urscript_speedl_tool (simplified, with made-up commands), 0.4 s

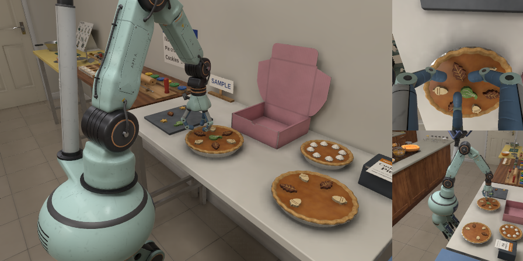R 9 502 1020, 2 100 0, 99 -2 15, 44, tips 0 -30 133, 26 15 132, -26 15 133. Base. Camera 564, 0 45 89, 100 1 0

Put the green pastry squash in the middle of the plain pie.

speedl(in_tool([0.243, -0.107, 0.007, 0.01, 0.00, 0.37]), a=5)
rq_move(177)
set_thumb([0.000, 0.000, 0.000])
set_index([0.000, 0.000, 0.000])
set_middle([0.000, 0.000, 0.000])
set_base([0.000, 0.000, 0.000])
